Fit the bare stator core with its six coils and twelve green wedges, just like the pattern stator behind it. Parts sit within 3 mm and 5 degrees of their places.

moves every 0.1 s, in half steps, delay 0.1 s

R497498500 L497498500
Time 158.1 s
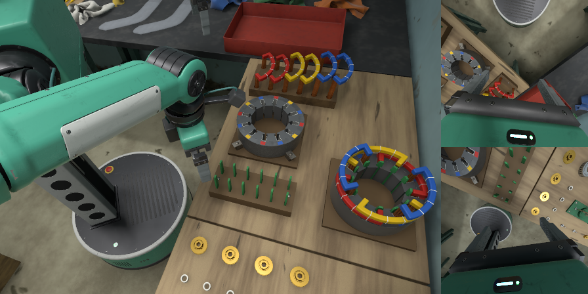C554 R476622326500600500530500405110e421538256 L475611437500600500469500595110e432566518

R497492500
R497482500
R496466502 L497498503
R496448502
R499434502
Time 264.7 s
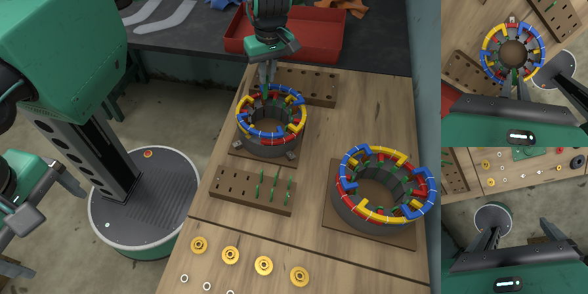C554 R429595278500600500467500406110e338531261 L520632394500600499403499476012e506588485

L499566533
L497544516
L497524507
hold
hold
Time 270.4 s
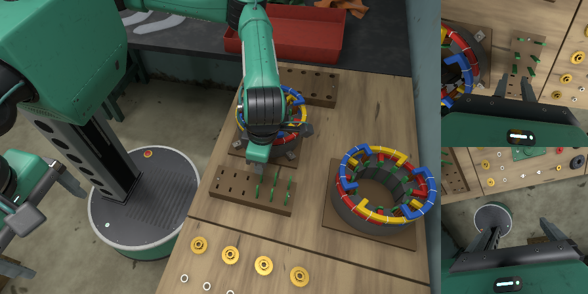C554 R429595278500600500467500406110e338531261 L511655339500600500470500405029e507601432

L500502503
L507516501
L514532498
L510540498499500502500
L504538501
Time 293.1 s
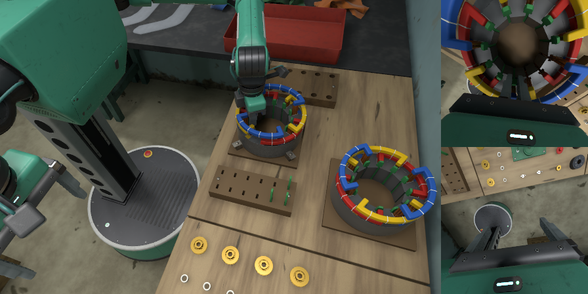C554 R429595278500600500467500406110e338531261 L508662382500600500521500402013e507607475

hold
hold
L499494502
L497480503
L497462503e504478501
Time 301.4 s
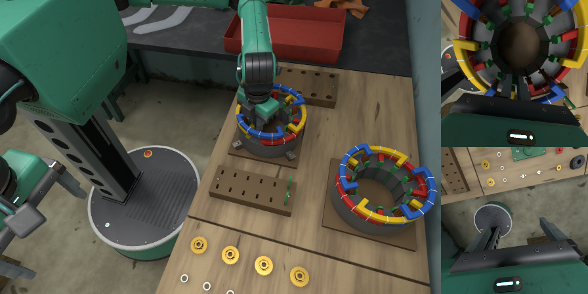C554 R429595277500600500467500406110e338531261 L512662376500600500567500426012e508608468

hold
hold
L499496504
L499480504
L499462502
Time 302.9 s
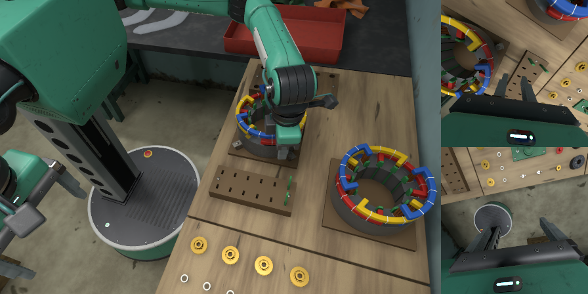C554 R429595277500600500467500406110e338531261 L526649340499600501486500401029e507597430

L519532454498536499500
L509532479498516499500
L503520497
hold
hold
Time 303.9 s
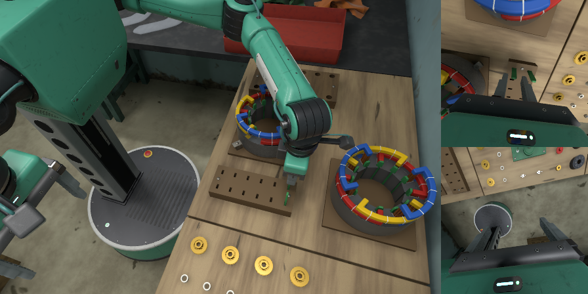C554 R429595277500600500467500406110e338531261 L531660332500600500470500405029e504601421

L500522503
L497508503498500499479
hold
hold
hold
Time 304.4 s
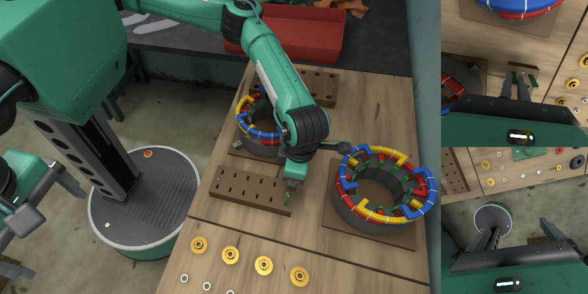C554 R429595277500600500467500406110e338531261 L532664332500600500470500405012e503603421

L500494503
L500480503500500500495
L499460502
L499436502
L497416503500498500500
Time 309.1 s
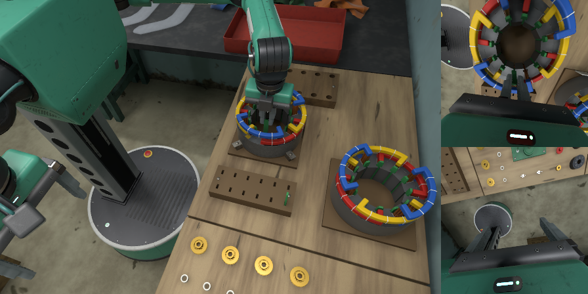C554 R429595277500600500467500406110e338531261 L518653371500600500595500469012e509603464

L497548503
L499534502
L499518502
L499504502498498499510
L499500502500498500509
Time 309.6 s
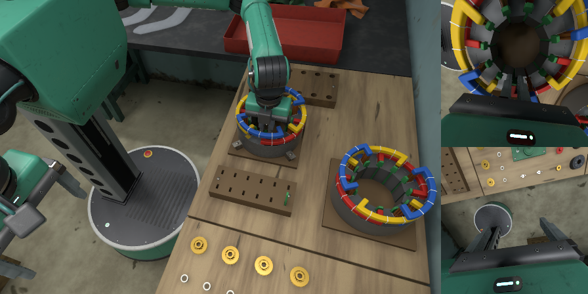C554 R429595277500600500467500406110e338531261 L518662372500600500595500469012e508607464

L499498502500500500500
L499498502
L500494503
L499480504
L499460502
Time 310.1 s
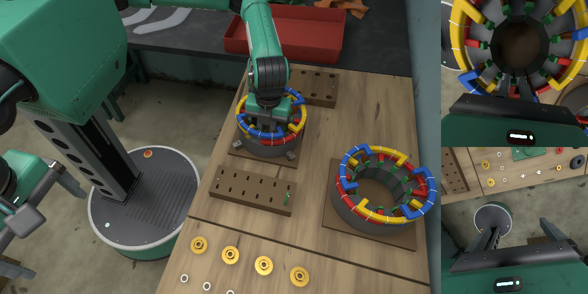C554 R429595277500600500467500406110e338531261 L518662371500600500595500470021e508607464

L500440497
L500430487500506500508
L505448453500528500500
L510474418500554500500
L511492406500576500500
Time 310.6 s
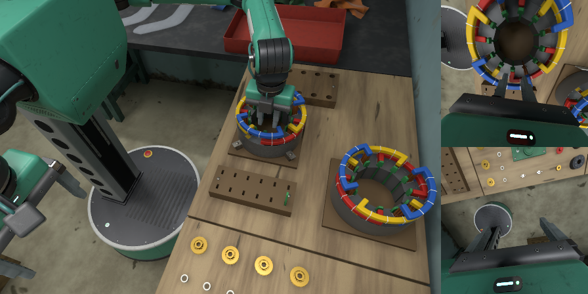C554 R429595278500600500467500406110e338531261 L519648367500600500592500462029e510600459

L510496411498588499500
L508498417498590499500
L508498419498590499500
L511500416498592499500
L511502416498592499500
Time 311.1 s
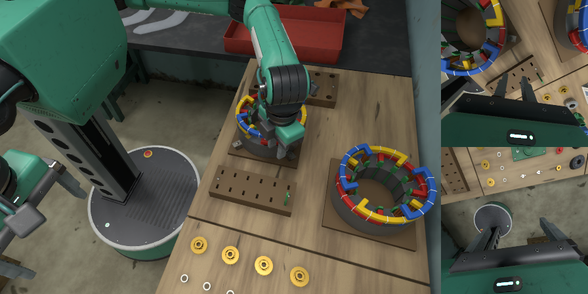C554 R429595278500600500467500406110e338531261 L522648341499600500532501405029e507596429

L511514419497586497500
L509524428497572497500
L506532454498546499500
L503532477498522499500
L502522494
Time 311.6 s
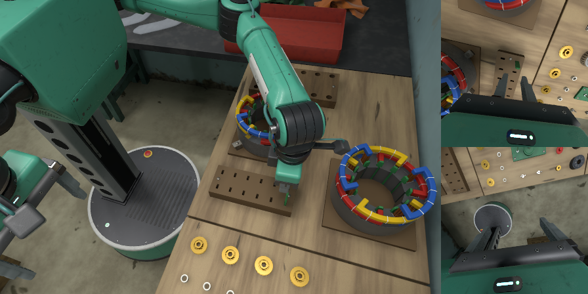C554 R429595277500600500467500406110e338531261 L525653323500600501471500404029e500597412

hold
hold
hold
L497518503
L497536503
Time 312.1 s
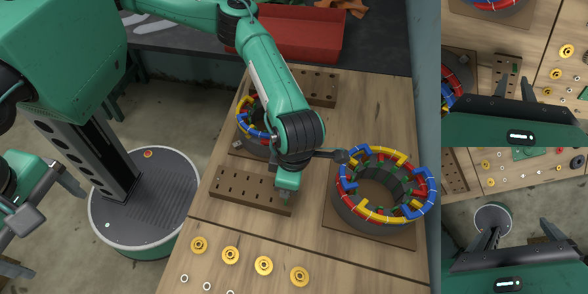C554 R429595277500600500467500406110e338531261 L525655322500600500470500405029e500598412

L499540502
L499532502
L499520502
L497508503500500500479
hold
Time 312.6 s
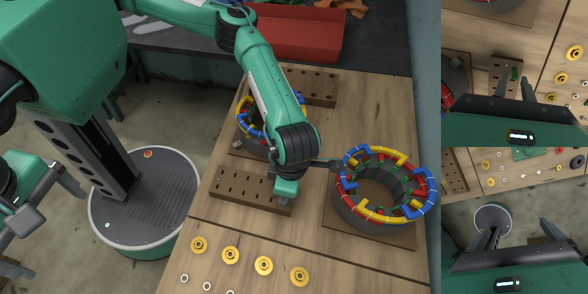C554 R429595277500600500467500406110e338531261 L525664322500600500470500405029e499602411

hold
hold
L500494503
L500480503498500499495
L499460502
L497440503500500500500
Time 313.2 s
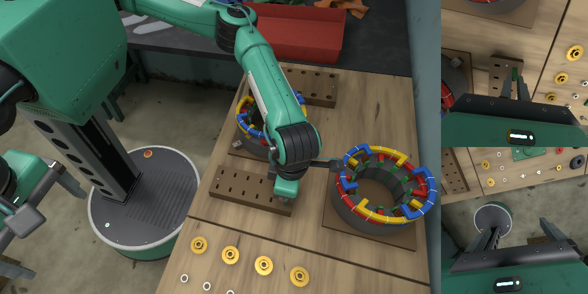C554 R429595277500600500467500406110e338531261 L525662322501600500470500405012e499600412

L497424503
L499402504500508500500
L500388510500520500500
L498392534500540500500
L497410564500556500500
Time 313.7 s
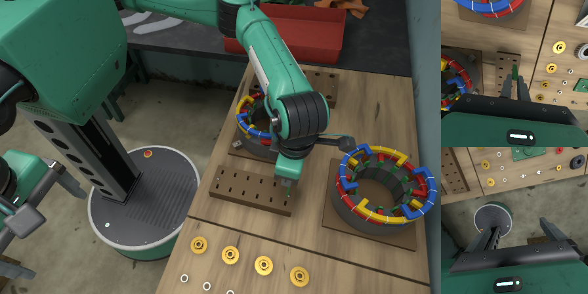C554 R429595277500600500467500406110e338531261 L525638323501600500460500408012e502587415

L499442597500564500500
L500472618500568500500
L499492625500568503500
L498498624500564503500
L498500624502562501500
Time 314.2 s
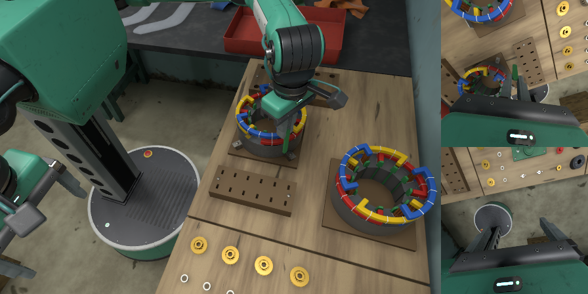C554 R429595278500600500467500406110e338531261 L525628350501600499415500447012e510585445

L499504620502556501500
L500522595502536501500
L501540565500518500500
L501544527
L502536501
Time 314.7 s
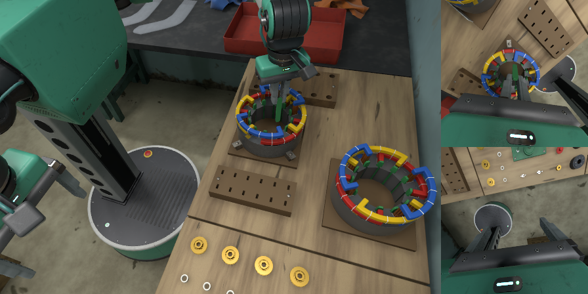C554 R429595278500600500467500406110e338531261 L525633374501600499402500479012e510589465

L501518493
L498506499
L497500503
hold
hold
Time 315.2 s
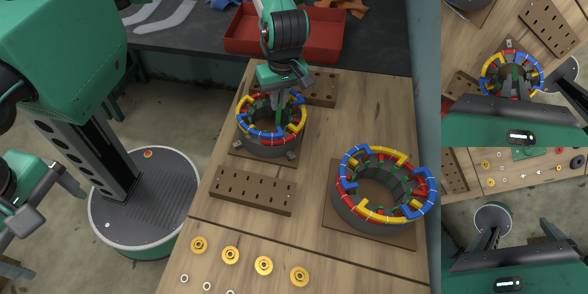C554 R429595278500600500467500406110e338531261 L525637373500600500402500479012e510591464

L499502502
L500508500
L500510500
L499510502
L499510502
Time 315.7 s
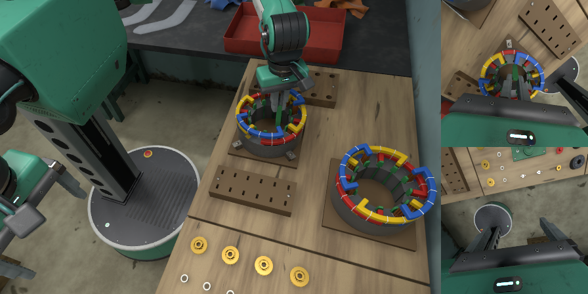C554 R429595277500600500467500406110e338531261 L525638372500600500402500479012e510591464

L497510500
L498508499
L500508500
L500510500
L499510502
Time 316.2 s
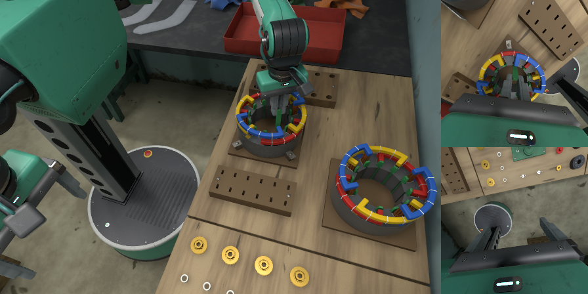C554 R429595277500600500467500406110e338531261 L525642372500600500402500479012e510593463

L499510502
L499510502
L499510502
L499508502
L499506502
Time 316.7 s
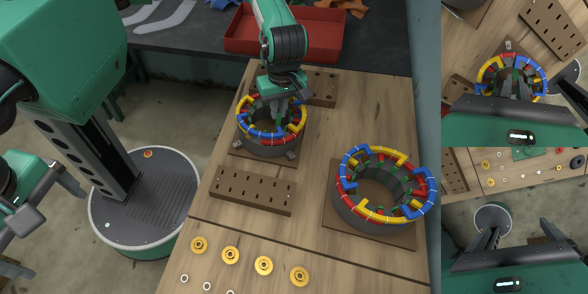C554 R429595277500600500467500406110e338531261 L525645372500600500402500479012e510595463

hold
L499500504
L498498506
L498502506
L497506503
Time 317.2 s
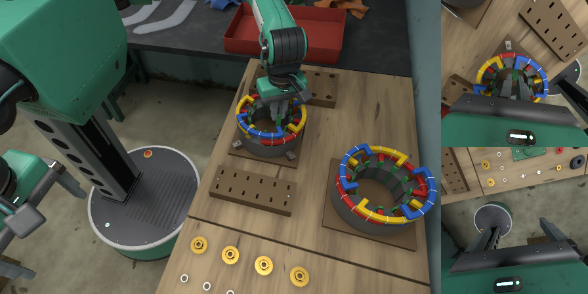C554 R429595277500600500467500406110e338531261 L525646372500600500402500479012e510595464

L499508502
L499508502
L499504502
hold
hold
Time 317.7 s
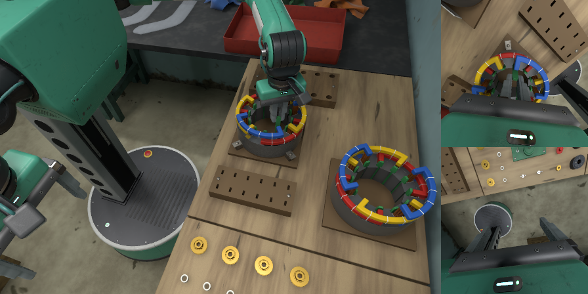C554 R429595277500600500467500406110e338531261 L525648372500600500402500479012e510596464

L499514502
L499534502
L499550502
L502554501
L500546500
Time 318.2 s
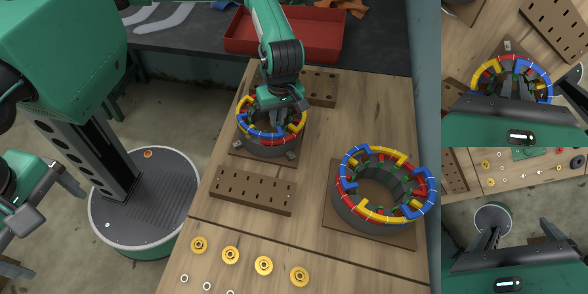C554 R429595277500600500467500406110e338531261 L525656372500600500402500479012e510601463

L499534502
L499518502
L499506502500500500510
L499500502500500500509
hold
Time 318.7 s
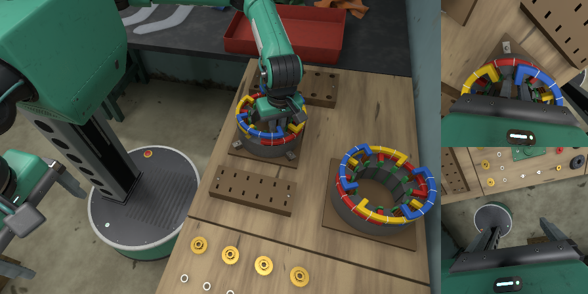C554 R429595278500600500467500406110e338531261 L525662372500600500402500479022e509603463

hold
L499494502
L499480502
L499464502
L499448504
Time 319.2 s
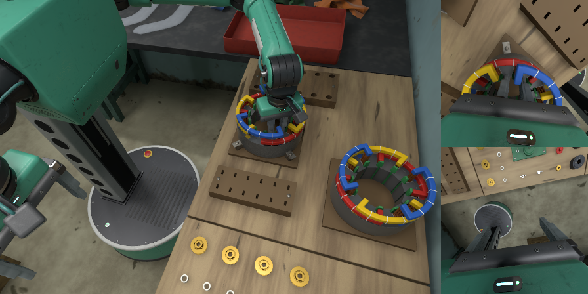C554 R429595277500600500467500406110e338531261 L525660371500600500402500479021e509601463

L499434504
L499414504
L498400509500500500540
L495392522500500500540
L491398537500500500540
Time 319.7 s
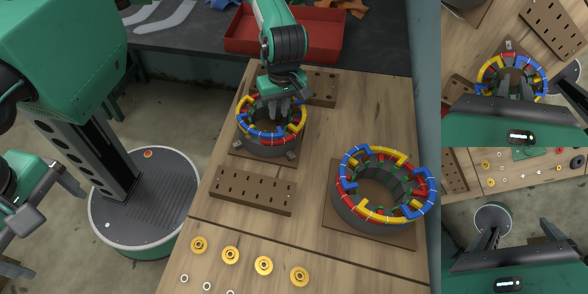C554 R429595277500600500467500406110e338531261 L525639373501600500402501479042e510591465

L487418554500500500540
L485446563502500501539
L489472555
L493488541
L495498522
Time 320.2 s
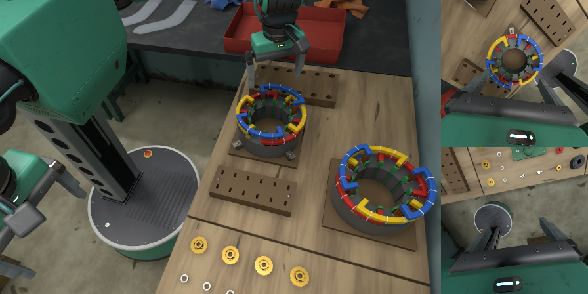C554 R429595278500600500467500406110e338531261 L523623385500600500402500478110e509585476

hold
hold
hold
hold
hold
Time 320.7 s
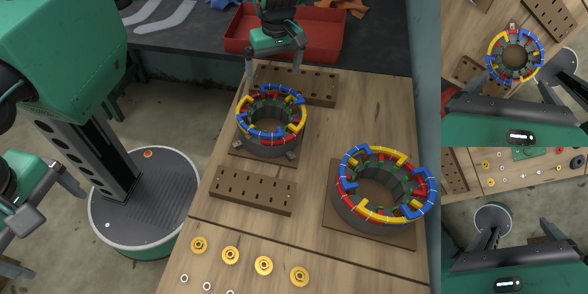C554 R429595277500600500467500406110e338531261 L522623387500600500402500479110e509585477

hold
hold
hold
hold
hold
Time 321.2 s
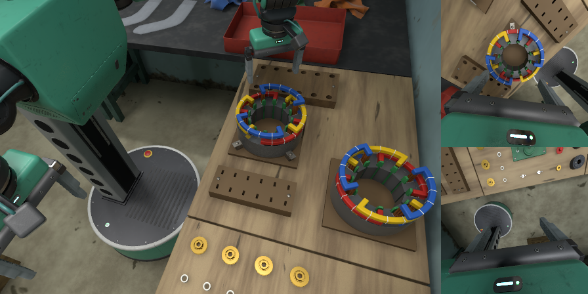C554 R429595278500600500467500406110e338531261 L522623387500600500402500479110e509585477

done
